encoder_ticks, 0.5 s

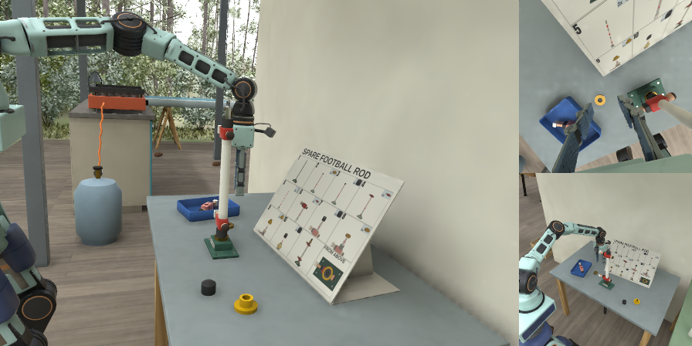R joints -21 76 -52 61 57 66 -13, 674 -22 142, 0 0 -100, -25 -97 0, 56. Torso joints 409. Base. Camera 312 -1082 453, 36 90 -23, 93 -35 7
1805,2918,1455,2739,2696,2799,1898,56,409,0,0,2048

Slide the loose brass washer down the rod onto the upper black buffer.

1769,2974,1491,2772,2734,2718,1898,56,410,0,0,2048
